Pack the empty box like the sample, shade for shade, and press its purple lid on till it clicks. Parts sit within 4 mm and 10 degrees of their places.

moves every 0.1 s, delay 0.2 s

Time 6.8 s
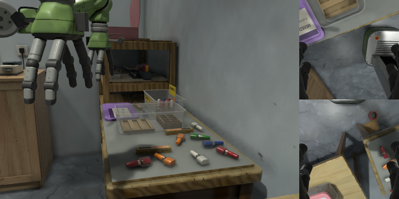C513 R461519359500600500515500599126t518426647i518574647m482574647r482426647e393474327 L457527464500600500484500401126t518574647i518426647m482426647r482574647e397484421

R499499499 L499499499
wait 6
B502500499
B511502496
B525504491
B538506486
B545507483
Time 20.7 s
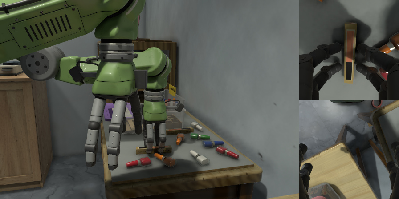C513 R488543352500600500522500598126t518426647i518574647m482574647r482426647e418498325 L506576417500600500515500401024t518520647i518480647m482480647r482520646e428512415

L500499499500500501500
Lt500494500m500505500
Lt500496500i500505500m500505500r500495500
Lt500497499i500505498m500504499r500497499
L499500500t500494497i500510496m500509496r500492497
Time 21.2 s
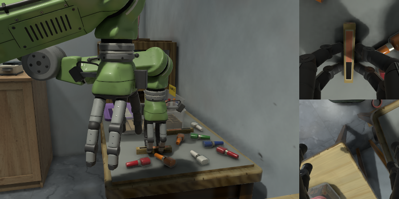C513 R488543352500600500522500598126t518426647i518574647m482574647r482426647e418498325 L506575417500600500515500401015t518515647i518484647m482484647r482516647e429512415

Lm500508496
Lt500494497
L499493500i500508497
L499482500
L499468500499504500500
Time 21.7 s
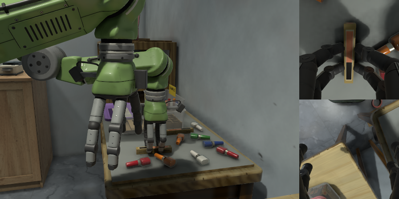C513 R488543352500600500522500598126t518426647i518574647m482574647r482426647e418498325 L506576417499600500515500401012t518514647i518486647m482486646r482515646e429512415

L499456502498510499500
L499453513496519500500
L500459530495527500500
L497472544494533501500
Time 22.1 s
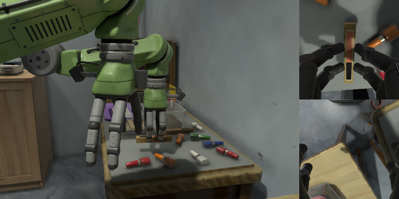C513 R488543352500600500522500598126t518426647i518574647m482574647r482426647e418498325 L506564417500600499508499400012t518514646i518486647m482486646r482515646e429508415

L491486552494535502500
L485496553494535503500
L482500552495535503500
L479500551495535503500e513491516
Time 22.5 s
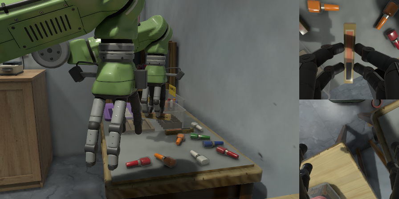C513 R488543352500600500522500598126t518426647i518574647m482574647r482426647e418498325 L505552433497600491465490407012t518514646i518486647m482486646r482515646e434504418

L478500550496535504500
L473502548497534505500
L465507546497534506500
L465516535498530505500
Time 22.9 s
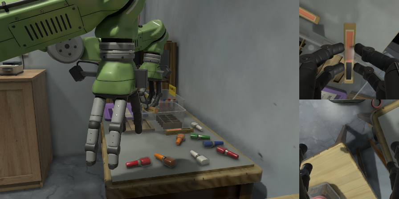C513 R488543352500600500522500598126t518426647i518574647m482574647r482426647e417497325 L498552455486598487426481436012t518514646i518486647m482486646r482515646e440501425

L472529518499523504500
L481534504501515503500
L489528498
L494517497501502500500
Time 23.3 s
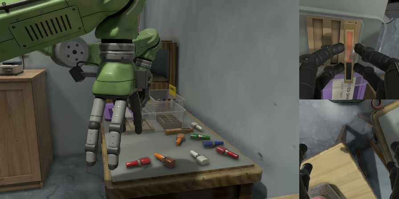C513 R488543352500600500522500598126t518426647i518574647m482574647r482426647e417497325 L485559470475596491408474472012t518514646i518486647m482486646r482515646e440507428

L497507498
hold
hold
hold
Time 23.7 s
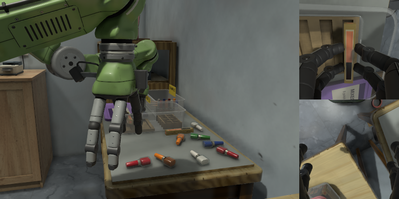C513 R488543352500600500522500598126t518426647i518574647m482574647r482426647e417497325 L482567470473596493406473478012t518514646i518486647m482486646r482515646e438513427

hold
L498507499
L497513499m500506498e499504499
L498512499e499503499
L499506499
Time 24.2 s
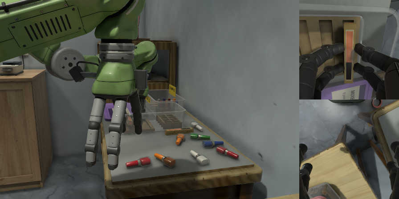C513 R488543352500600500522500598126t518426647i518574647m482574647r482426647e417497325 L482570470473596493406473478012t518514646i518486647m482486646r482515646e438514427

L499502499
L499500499
L499500499
hold
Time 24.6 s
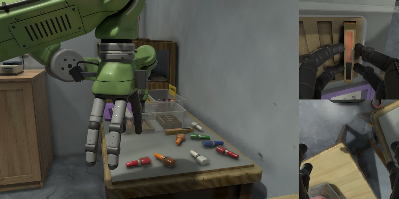C513 R488543352500600500522500598126t518426647i518574647m482574647r482426647e417497325 L482572470473596493406473478012t518514646i518486647m482486646r482514646e438515426

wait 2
Lt500497499i500504499m500503499r500496499
L499500500t500501500i500501500m500501500r500499500
Li500499500m500499500r500501500
L499498499t500502500i500498500m500498500r500502500
L500498499t500502500i500498500m500498500r500502500
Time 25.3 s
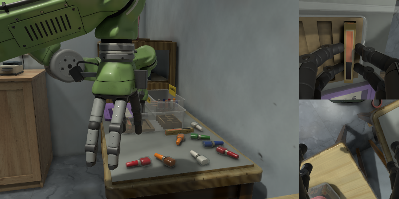C513 R488543352500600500522500598126t518426647i518574647m482574647r482426647e417497325 L482573470474596493406473478014t518515647i518485647m482485647r482515647e438515426

Lt500503500i500497500m500497500r500503500
Li500497500
hold
R499500498t500503500i500498500m500498500r500502500 L499497499t500501500m500498500r500502500
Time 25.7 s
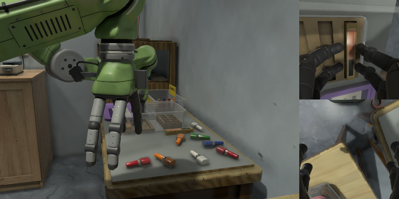C513 R488543352500600500522500598126t518426647i518574647m482574647r482426647e417497325 L482572470474596493406473478020t518518647i518482647m482482647r482518647e438515426

R497503490500502500500t500508500i500492500m500492500r500508500 L502488500502500500500t500501500m500499500
R495507479500505500500t500512500i500488500m500488500r500512500 L505477500505501500500
R493511469500509500500t500511500i500489500m500489500r500511500 L509464499510505499500
R493513465500512500500t500508500i500489500m500489500r500511500 L512456494514510498500
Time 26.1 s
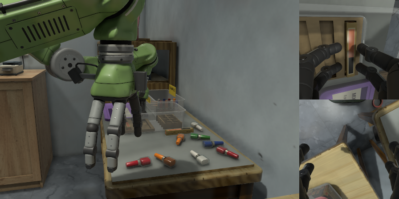C513 R487544348500600500525500597116t518434647i518566647m482566647r482434647e416498324 L483568470474596497406474478023t518520647i518481647m482480647r482520647e438513426

R494511469500510500500t500506500i500489500m500489500r500511500 L519459478517517498500
R495507477500506500500t500504500i500489500m500489500r500511500 L523470459519522500500
R497504488t500505500i500489500m500489500r500511500 L520486443522526505500
Rt500507500i500489500m500489500r500511500 L512498434524528508500
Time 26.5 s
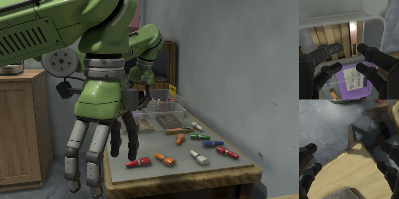C513 R484548337500600500537500593096t518443647i518554647m482554647r482446647e411500321 L490553464478596520402480490023t518520647i518481647m482480647r482520647e436511422

Rt500508500i500489500m500489500r500511500 L505503430516530508500
Rt500509500i500489500m500489500r500511500 L500502430503532506500
Rt500509500i500488500m500488500r500512500 L499499433489532507500
Rt500509500i500488500m500488500r500512500 L498497435479531509500
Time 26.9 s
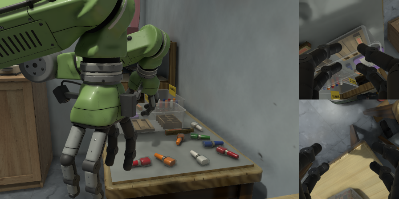C513 R484549335500600500538500592075t518451647i518542647m482542647r482458647e410501320 L494551438487584552407471524023t518520647i518481647m482480647r482520647e428513414

Rt500508500i500488500m500488500r500512500 L498495439471528510500
Rt500510500i500487500m500487500r500513500 L495496441468526510500
Rt500512499i500494499m500494499r500506499 L488502442469525509500
Rt500512499i500494499m500494499r500506499 L482511445473524506500
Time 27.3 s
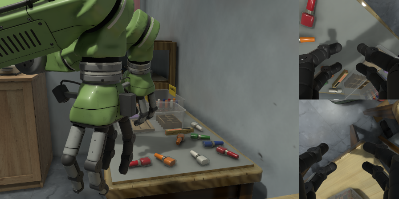C513 R484549335500600500538500592051t518461647i518528647m482528647r482472647e410501320 L492550411494595529431475568023t518520647i518481647m482480647r482520647e424508414

Rt500513500 L484525462479519504500
Rt500504499i500490498m500490498r500510498 L489536482486513502500
Rt500518493i500469486m500469486r500531486 L495535494492507501500
Rt500503500i500500501m500500501r500500501 L498525498
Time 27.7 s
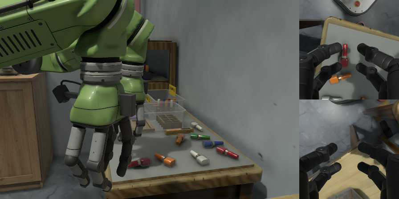C513 R484549335500600500538500592029t518476647i518521646m482521646r482479646e410501320 L486557392489599500457495590023t518520647i518481647m482480647r482520647e421508415

Rt500514496i500486494m500486494r500514494 L499513500
Rt500494504i500517507m500514505r500486505
hold
hold
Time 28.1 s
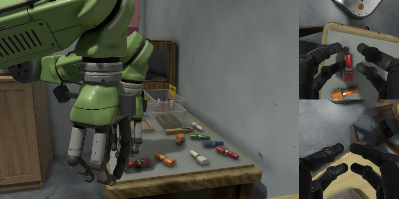C513 R484549335500600500538500592002t518488643i518506642m482507642r482493642e410501320 L485566391488599496460499592023t518520647i518481647m482480647r482520647e419514416

hold
Ri500502500
R498499500
hold
hold
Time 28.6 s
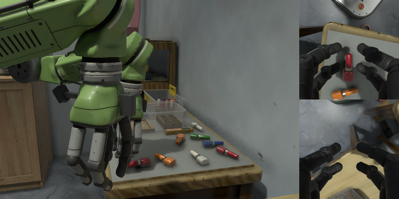C513 R484549335500600500538500592024t518480647i518520647m482520646r482480646e410501320 L485566391488599496460499592023t518520647i518481647m482480647r482520647e419514416

hold
L499505500500499500500t500498499i500504499m500503499r500497499
L499511499499499500500t500494498i500509497m500508498r500492498
L498516499t500498499i500503499m500502499r500498499
L498517499t500496499i500506498m500505498r500495498
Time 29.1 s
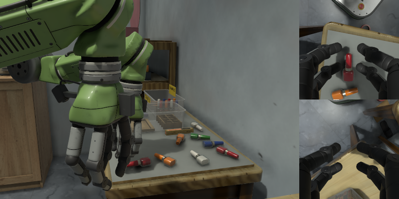C513 R484549335500600500538500592024t518480647i518520647m482520646r482480646e410501320 L485567391488599496460499592022t518520647i518481647m482481647r482520646e419514416

L498516500t500502501i500496501m500497501r500503501
L499514500
L499510500r500503502
L499506500
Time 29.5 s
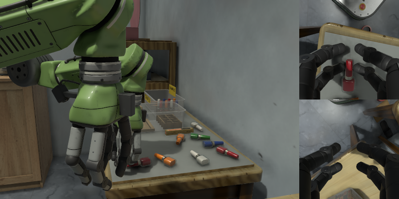C513 R484549335500600500538500592024t518480647i518520647m482520646r482480646e410501320 L485573391488599495460500591012t518515645i518487645m482485645r482515645e419517416

hold
hold
hold
Lt500498500i500502500m500502500r500498500
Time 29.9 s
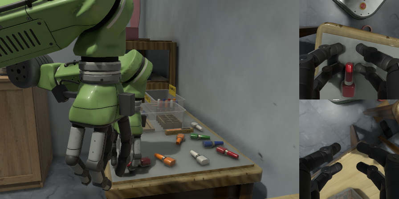C513 R484549335500600500538500592024t518480647i518520647m482520646r482480646e410501320 L485576391488599495459500591019t518518646i518483646m482483646r482518646e418518416

L499500500t500496500i500504500m500504500r500496500
hold
Lt500496500i500504500m500504500r500495500
L499500499t500496500i500504500m500504500r500495500
Lt500496500i500504500m500504500r500494499
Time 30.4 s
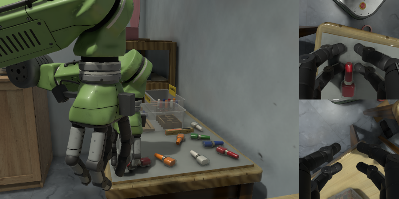C513 R484549335500600500538500592024t518480647i518520647m482520646r482480646e410501320 L485576391489599495459500591011t518514646i518486646m482486646r482517647e418518416

L499500499500500500500t500496500i500504500m500504500r500494499
Lt500496500i500504500m500499500r500499499
Lt500496501i500504501m500499500r500499500
Lt500496501i500504501
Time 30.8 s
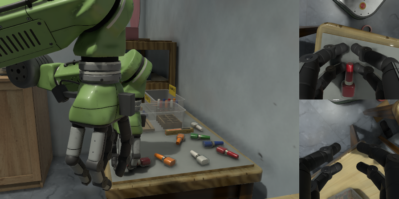C513 R484549335500600500538500592024t518480647i518520647m482520646r482480646e410501320 L485576391489599495459500591003t518509646i518490646m482488647r482515647e418518416

L499498500500500499500t500500499i500501500m500501500r500498500
L500495500t500500499i500501499m500502499r500498499
L500492500501500497500t500498499i500503498m500505499r500495499
L500489501502500495500r500496499
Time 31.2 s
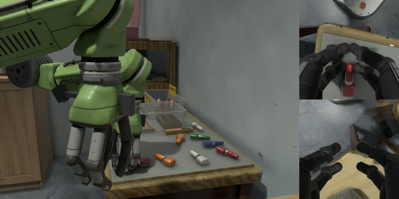C513 R484549335500600500538500592024t518480647i518520647m482520646r482480646e410501320 L485575391489599495459500591000t518507646i518493647m482487647r482514647e418517416

L500488501504500492500
L501487501506500488500
L502488501508500485500
L503489502508500484500
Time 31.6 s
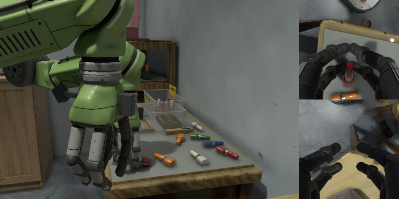C513 R484549335500600500538500592024t518480647i518520647m482520646r482480646e410501320 L485572391498600499459500591000t518506647i518493647m482488647r482514647e415517417

L503491502506500486500
L503494502505500490500
L502496501503500494500
hold
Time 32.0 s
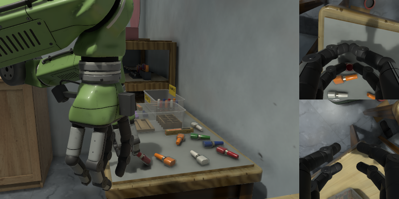C513 R484549335500600500538500592024t518480647i518520647m482520646r482480646e410501320 L488567392520598509459500591000t518506647i518493647m482488647r482514647e408517423

hold
hold
hold
L499500500
L499501500
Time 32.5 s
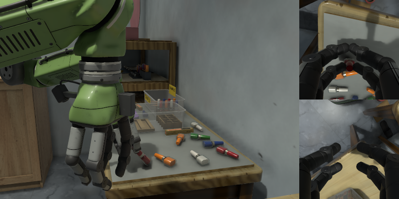C513 R484549335500600500538500592024t518480647i518520647m482520646r482480646e410501320 L488567392522597510459500591000t518506647i518493647m482489647r482514647e408517423

hold
L499500500
hold
hold
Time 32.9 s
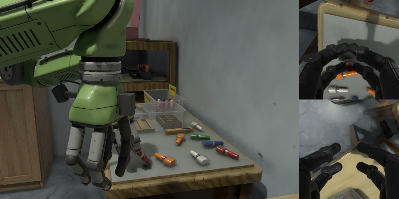C513 R484549335500600500538500592024t518480647i518520647m482520646r482480646e410501320 L488567392522597510459500591000t518506647i518493647m482489647r482514647e407517423

Lt500496498i500506498m500507498r500493498
L499497500
L499488500
L499477500
L500464500501500500500
L501455502502502501500
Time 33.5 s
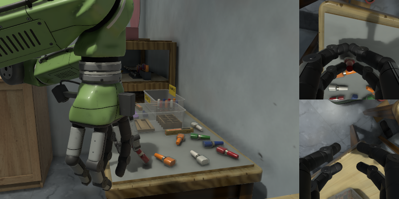C513 R484549335500600500538500592024t518480647i518520647m482520646r482480646e410501320 L488562392522597510459500591000t518506646i518493647m482489647r482514647e408516423

L504450513506511505500
L510453528510519508500
L516469541513524512500
Re500501500 L520486548516525514500t500497498i500505497e526487487
